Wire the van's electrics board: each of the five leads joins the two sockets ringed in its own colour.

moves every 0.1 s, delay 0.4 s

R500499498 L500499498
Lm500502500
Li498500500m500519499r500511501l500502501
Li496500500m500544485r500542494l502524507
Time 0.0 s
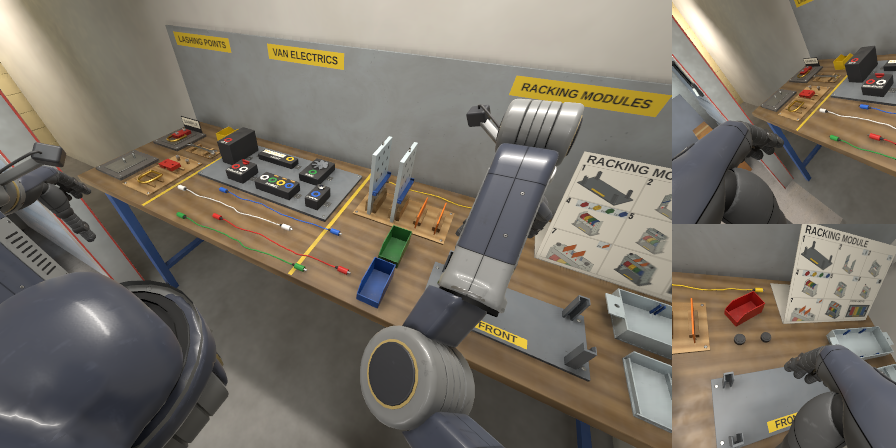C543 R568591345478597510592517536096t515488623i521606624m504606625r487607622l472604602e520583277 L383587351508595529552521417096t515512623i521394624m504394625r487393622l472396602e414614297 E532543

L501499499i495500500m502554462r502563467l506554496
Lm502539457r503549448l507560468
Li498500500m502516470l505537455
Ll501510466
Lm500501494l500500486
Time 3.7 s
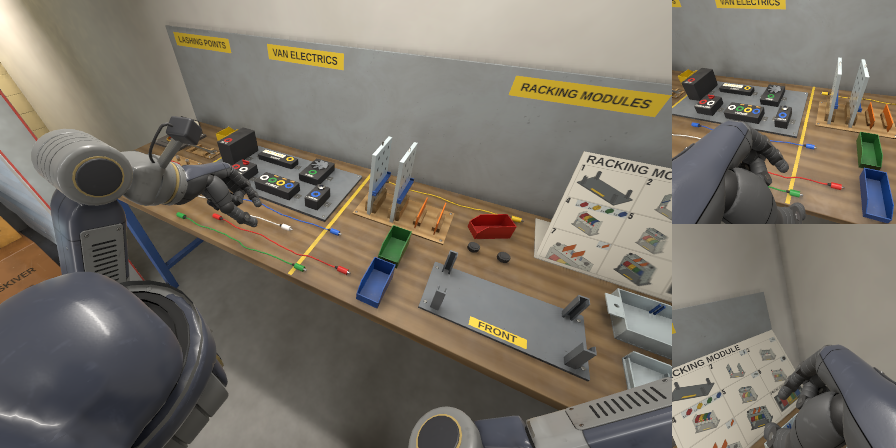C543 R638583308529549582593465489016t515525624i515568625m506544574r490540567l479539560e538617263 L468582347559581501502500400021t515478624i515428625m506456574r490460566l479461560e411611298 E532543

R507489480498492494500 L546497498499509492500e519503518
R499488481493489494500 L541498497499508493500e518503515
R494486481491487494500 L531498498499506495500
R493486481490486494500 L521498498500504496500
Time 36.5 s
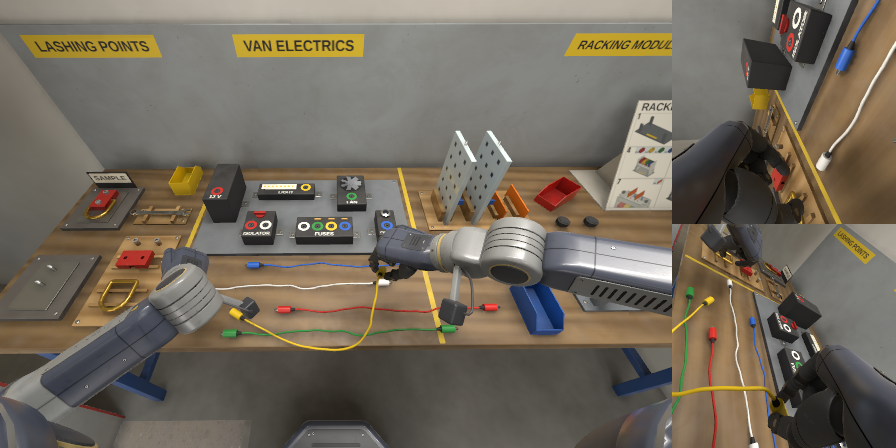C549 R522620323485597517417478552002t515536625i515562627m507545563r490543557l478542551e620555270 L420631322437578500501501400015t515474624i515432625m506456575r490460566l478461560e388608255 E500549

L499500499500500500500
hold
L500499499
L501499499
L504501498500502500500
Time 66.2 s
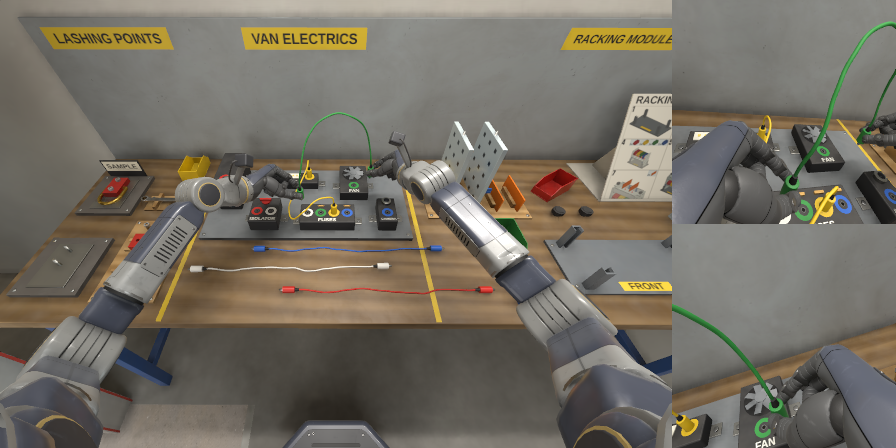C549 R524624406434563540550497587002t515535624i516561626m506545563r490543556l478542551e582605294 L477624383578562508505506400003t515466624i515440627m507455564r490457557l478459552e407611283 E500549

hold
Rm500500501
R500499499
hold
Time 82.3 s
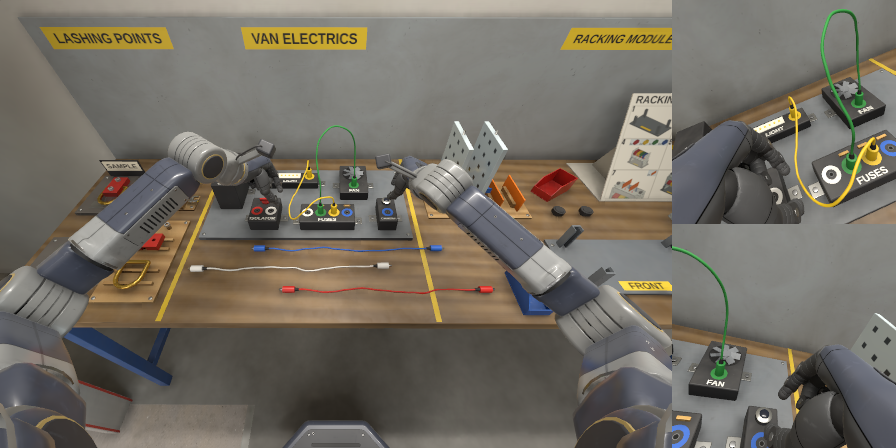C549 R536619381475592530530477593016t515525624i515568626m506543574r490540566l479539560e596601288 L464619376531595501499501400015t515475624i516432626m506457574r490460566l479461559e397591291 E500549

R523504489494497483500e508483502 L505505489500501517500
R523505489494497483500e508485501 L505505489500500517500
R522506488494497483500 L504507488499500518500
R521506488494497483500 L504507489499500518500
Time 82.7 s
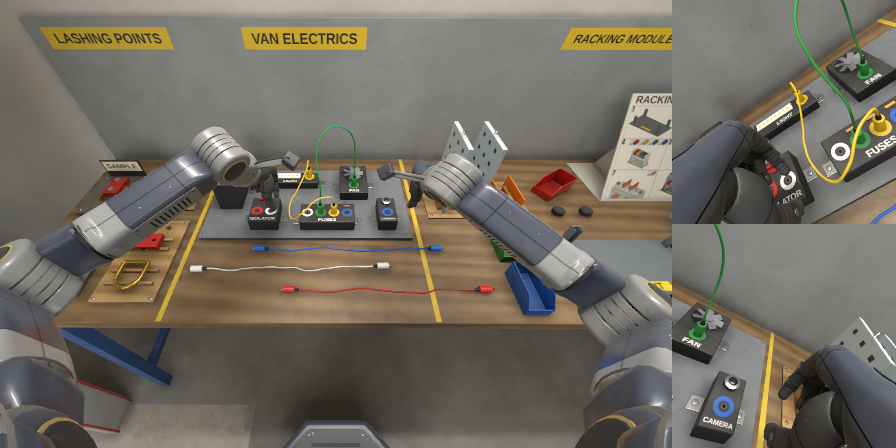C549 R546619374499598521520480596016t515525624i515568626m506543574r490540566l479539560e600594288 L463619372505600501499501400015t515475624i516432626m506457574r490460566l479461559e398583296 E500549

R522508489494497483500 L504509489500500517500
R522511489494497483500 L504511489500500517500e521493514
R521514489494497483500 L504514488500500518500e524495514
R521516489494497483500 L504516489500500518500e526499513
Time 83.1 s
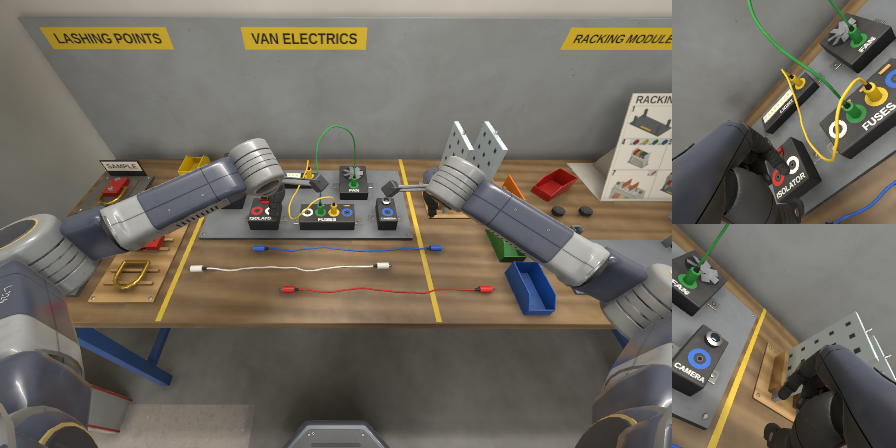C549 R557622369523597512511485598016t515525624i515568626m506543574r490540566l479539560e604588288 L464622367479598501498500400015t515475624i516432626m506457574r490460566l479461559e404578303 E500549

R519516489495498485500 L504516490500500515500e524503510
R516514491496498488500 L503514492500500513500e521503508
R511510493497498491500 L501511493500500510500
R507506495498499494500 L500507495500500506500
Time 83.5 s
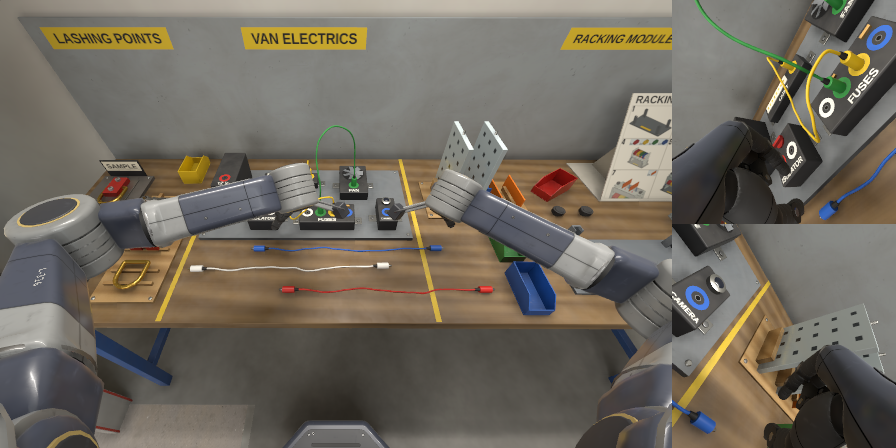C549 R567626364547588505503492600016t515525624i515568626m506543574r490540566l479539560e606585287 L465626363454589501498500400015t515475624i516432626m506457574r490460566l479461559e413575309 E500549

R502503497499500497500
hold
L500500499500500500500
hold
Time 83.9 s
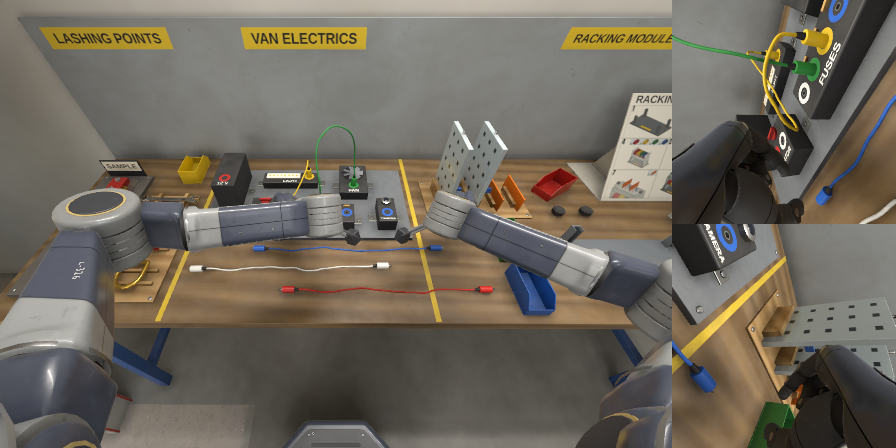C549 R575632360562578502499499600016t515525624i515568626m506543574r490540566l479539560e607584287 L465632359437578501498500400015t515475624i516432626m506457574r490460566l479461559e422576312 E500549

hold
R500499499
B499503500
B497513501
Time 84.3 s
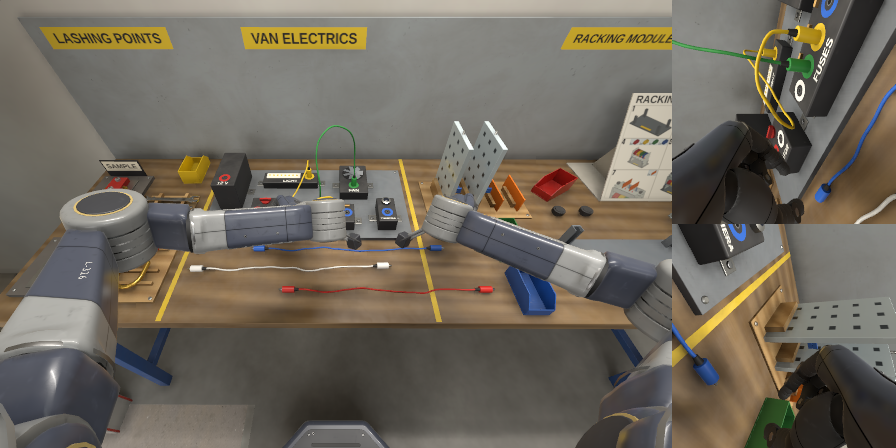C549 R576633360564576501499500600016t515525624i515568626m506543574r490540566l479539560e607584287 L465633359436577501498500400015t515475624i516432626m506457574r490460566l479461559e423576312 E500549

B493527501
B489540501
B487550502
R496497498500500499500 L496499498 B485556503
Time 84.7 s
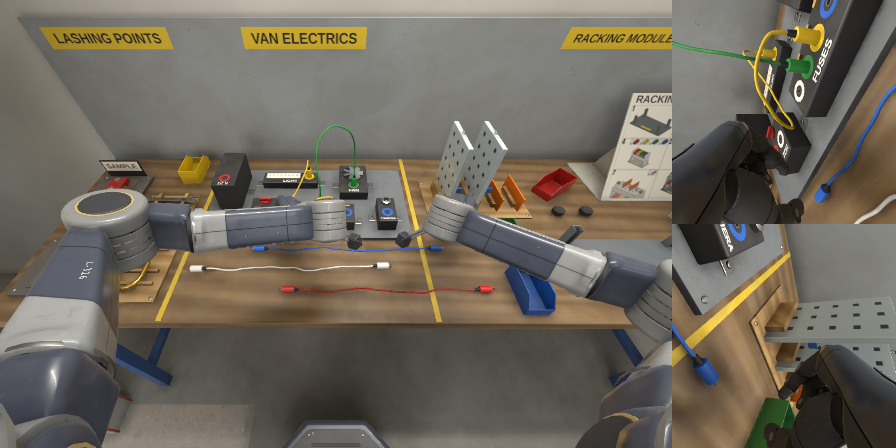C549 R576633360564577501499500600016t515525624i515568626m506543574r490540566l479539560e606584287 L465633359436576501498500400015t515475624i516432626m506457574r490460566l479461559e423576312 E500549

B485558502
B485556502
B487549502
B489540502
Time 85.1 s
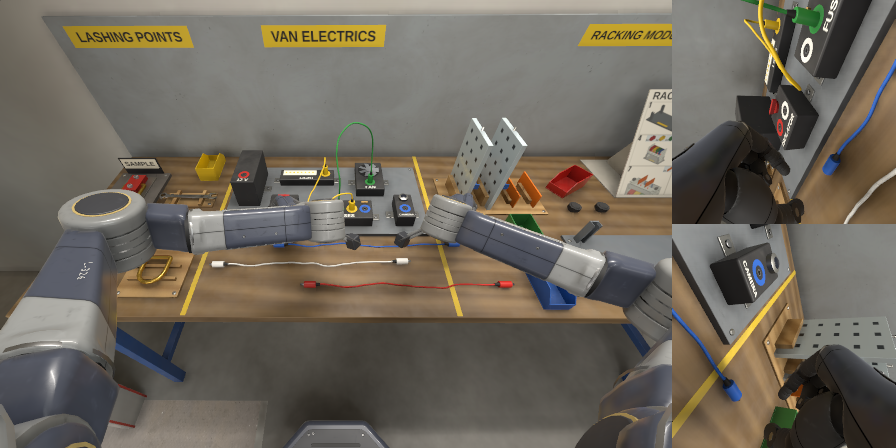C549 R575633360564577501499499600016t515525624i515568626m506543574r490540566l479539560e603584286 L465633359436577501498500400015t515475624i516432626m506457574r490460566l479461559e419576311 E500549

B493528501
B496515500
hold
hold
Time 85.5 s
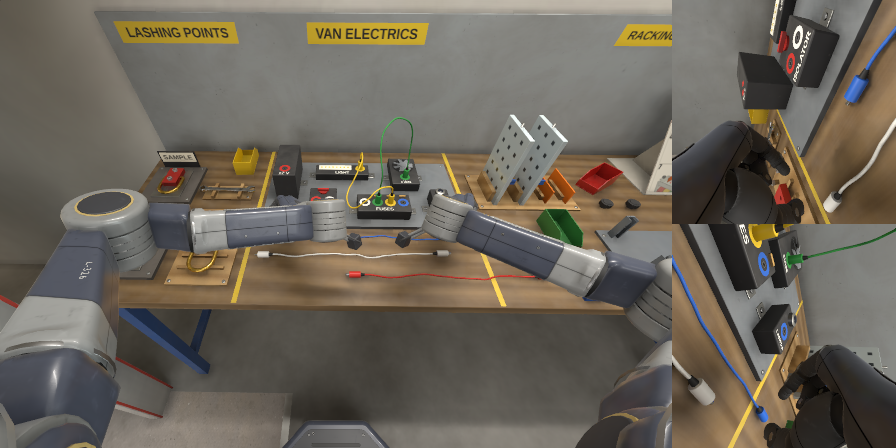C549 R577633360565576501499500600016t515525624i515568626m506543574r490540566l479539560e606584287 L466633359436577501498500400015t515475624i516432626m506457574r490460566l479461559e423576312 E500549

hold
hold
hold
hold
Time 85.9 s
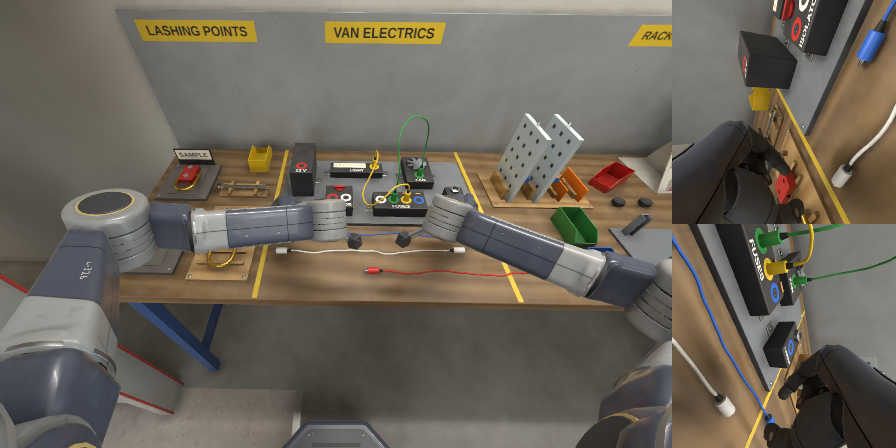C549 R577633360565576501499500600016t515525624i515568626m506543574r490540566l479539560e608584287 L466633359436577501498500400015t515475624i516432626m506457574r490460566l479461559e424576313 E500549

hold
hold
R500500499 L500500499
R500504499 L499504499
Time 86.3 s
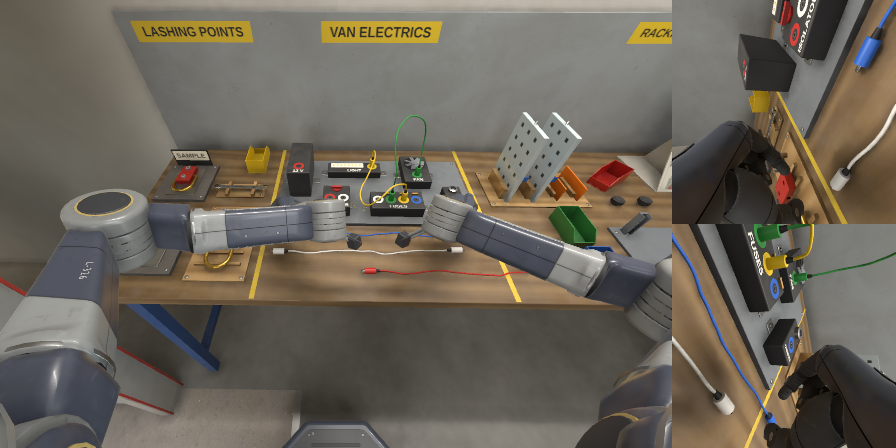C549 R576633360564576501499500600016t515525624i515568626m506543574r490540566l479539560e607584287 L465633359436577501498500400015t515475624i516432626m506457574r490460566l479461559e423576312 E500549

R499509498 L499510499
R499517498500499500500 L499517500
R500523498 L499524500501499500500
R500527498 L499528500
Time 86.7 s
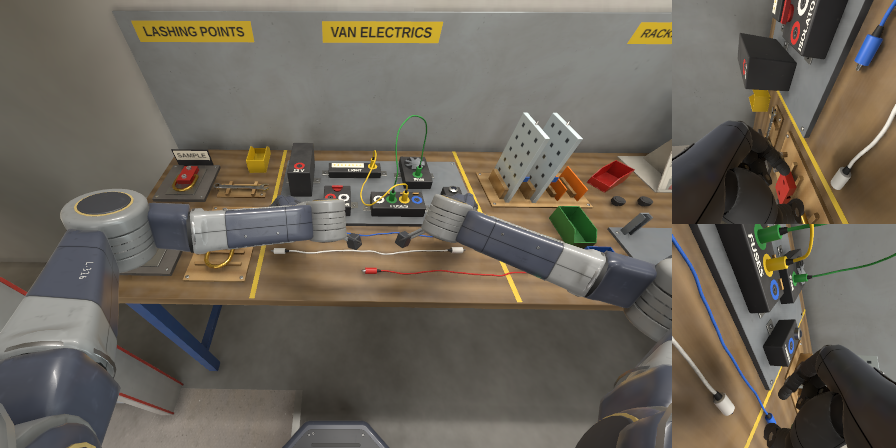C549 R576633360565576501499500600016t515525624i515568626m506543574r490540566l479539560e606584287 L465633359436577501498500400015t515475624i516432626m506457574r490460566l479461559e423577312 E500549

R500528498500499500500e496511498 L499528500e506512498
R499524498e497508499 L499524499500500499500
R499517499e497507499 L500518499
R499511499e497505500 L500511499
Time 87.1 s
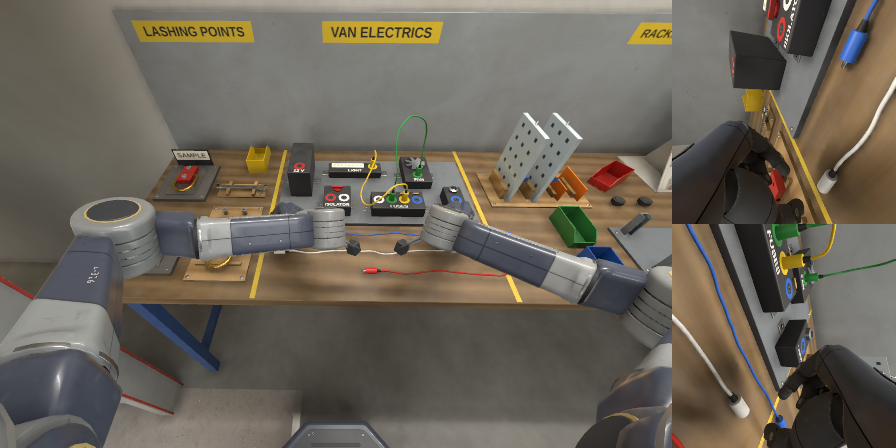C549 R576642360564576501498500600016t515525624i515568626m506543574r490540566l479539560e606589285 L465642359435576500499500400015t515475624i516432626m506457574r490460566l479461559e425582311 E500549

R500506499 L499506499
hold
L499504499
hold
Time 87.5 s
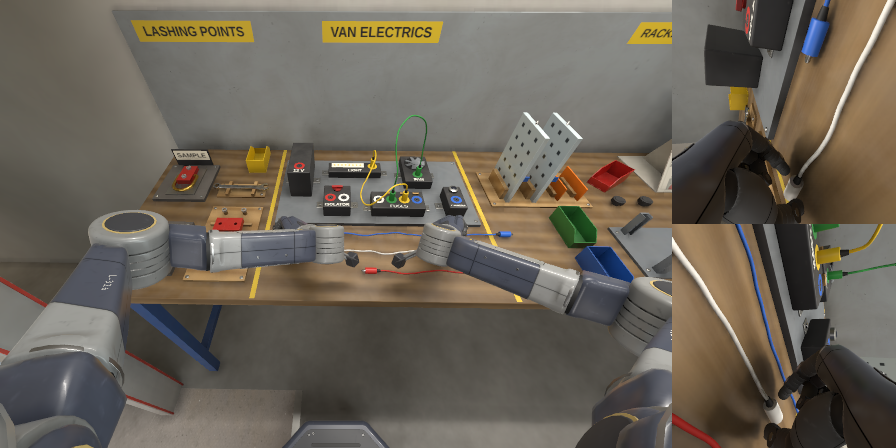C549 R576651359564576502497500600016t515525624i515568626m506543574r490540566l479539560e604592285 L465652360436577500499500400015t515475624i515432626m506457574r490460566l479461559e426586311 E500549

hold
R499502498t501502501i500497500 L498503499t501498501i500502500
R498502498t501506499i501493498r500500499l500500499 Lt502494499i501507498
Rt502513497i502485496m500500497r500500497l500500498 Lt502487497i502513497m500500497r500500497l500500497
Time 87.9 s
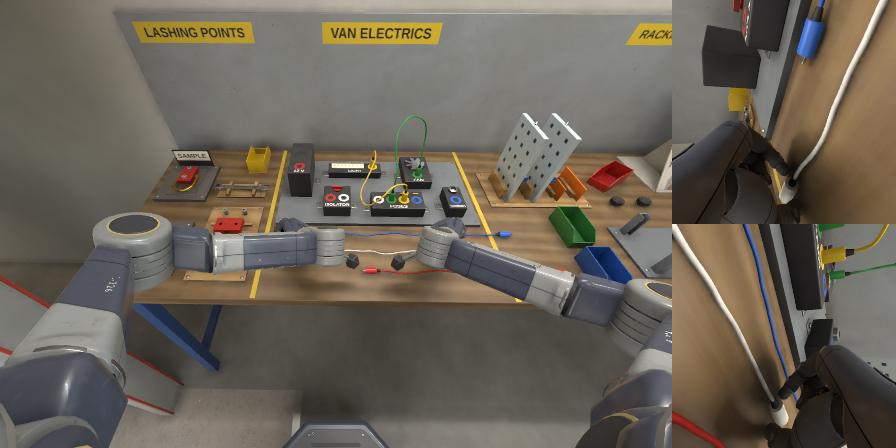C549 R576652360565576502497500600016t514525624i515569626m506543574r490540566l479539560e604592286 L465652360436577501499501400015t514475624i515432625m506457574r490460566l479461559e427586311 E500549

R499501498500500501500t503518495i503481494l501500497 L498502498t503482495i503519495
R499497497500501502500t502513496i502486496m500500497r500500497 L499498497499500498500m500500497r500500497
R498491498501501504500m500500497r500500497l501501497 L500493497500499496500m500500497r500500497l501499498
R497482499503502507500t501508498i501491498m500500497r500500497 L501483498501499493500t501489497i502513496m500500497l501499498
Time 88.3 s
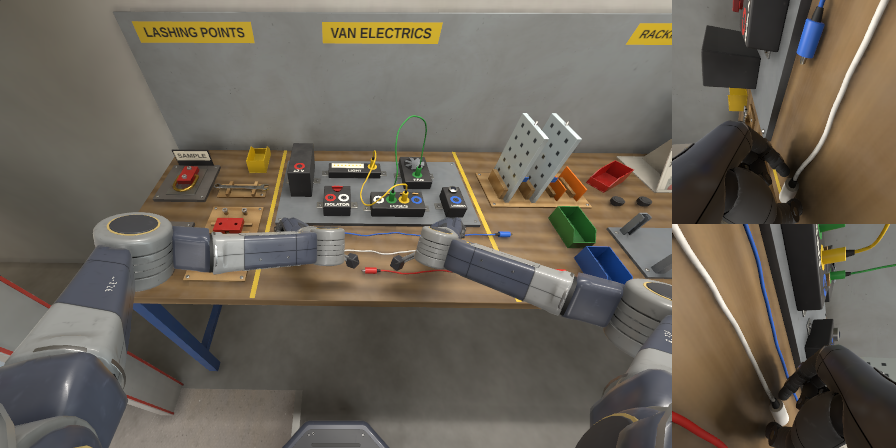C549 R576652360565576502497500600007t514531623i515563624m506543573r490540565l479539559e604592286 L465652360436577501499501400008t514469623i515436624m506457573r490460565l479461559e426586311 E500549

R496475499504504509500t501503499i501496499m500500497r500500497l500500498 L502476499501499490500t501493498i501508498m500500497r500500497l501499498
R495471499505505511500t501502500i501498500m500500497r500501497l500500498e507495495 L503473500501499488500t500497499i500503499m500500497r500500497l500500498
R494470500506506514500i500498499m500500497l500500498e507495494 L504472501501499486500m500500497l500500498e481490496
R494470502506506515500t500504499i500496499m500500497r500501498l500501498 L504475502501499484500m500500497r500499498l500500498e481492494
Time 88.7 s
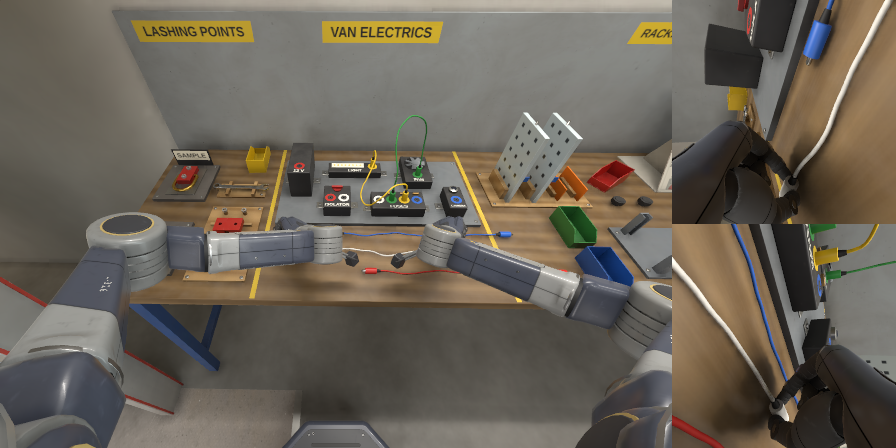C549 R575649359560580503499497600003t515534623i516560624m506543569r490540561l479540555e606592283 L466649359441580501500501400003t515466623i516441624m507457569r490460561l479460555e423585310 E500549

R492472502506506516500t500505499m500501498r500501499 L505478503502499483500t501494499i501505499m500499498l500499498
R492474502507507516500l500501499 L505480503502499483500
R492475502507507516500i501495499r499501499 L504481503502499483500t501495499r500499499
R492475502507507516500r499501499 L504481504502499483500
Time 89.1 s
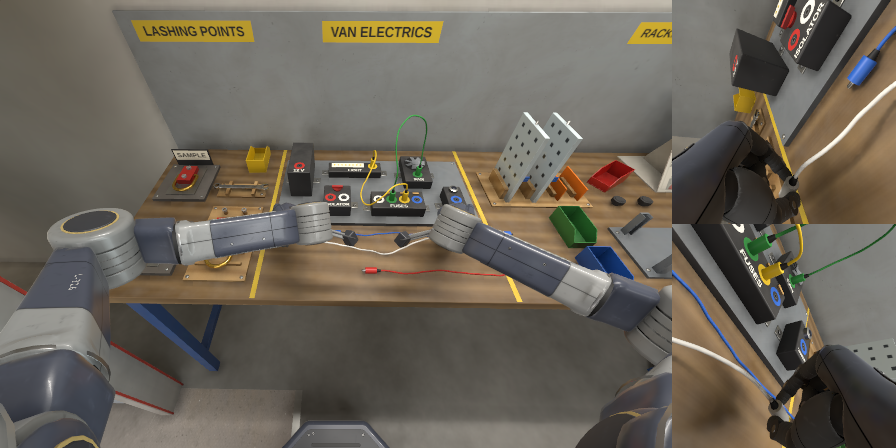C549 R573638360546589505508491599004t515533623i516560624m506543566r490541558l479540553e608590281 L468639360456590501502502400004t515467623i516440625m507457566r490460559l479460553e418582309 E500549

R491476503507506516500t501505499 L505482504502499483500e486503490
R490479503507506516500r500501500 L506484504502499483500
R488482504507507516500e497507499 L508486505502499483500
R485486505507507516500 L509488506502499482500
